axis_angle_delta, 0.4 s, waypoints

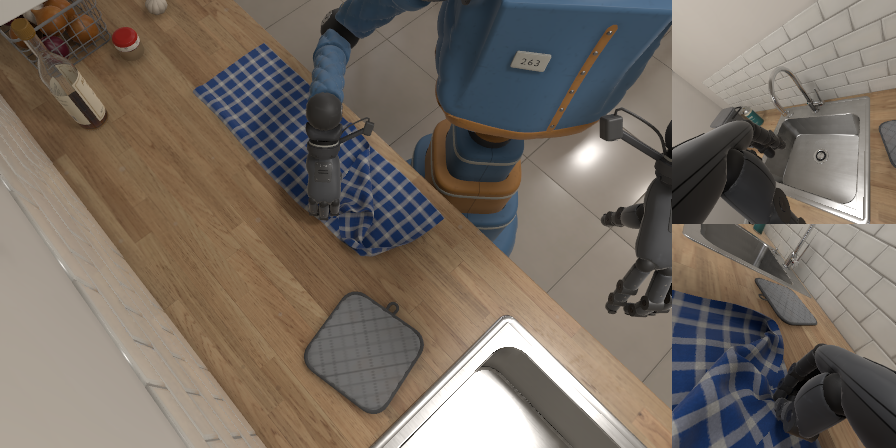R 340 -420 17, 2 0 -100, 100 0 2, 0, tips 19 47 119, 24 57 123, 6 58 123, -13 56 121. L 566 -28 385, 0 0 -100, -100 0 0, 96, tips 17 13 122, 29 -106 123, 6 -107 125, -18 -107 121. Camera 784 -379 990, -38 -2 -92, -6 100 0

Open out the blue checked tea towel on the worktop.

right position: -0.1 0.0 0.2; rotation: -0.05 1.00 0.06 0.3; thumb: 0.4 2.7 -1.5; index: -0.2 -2.3 -0.9; middle: 0.0 -1.3 -0.5; ring: 0.0 -0.4 0.0
left position: 0.0 0.0 0.0
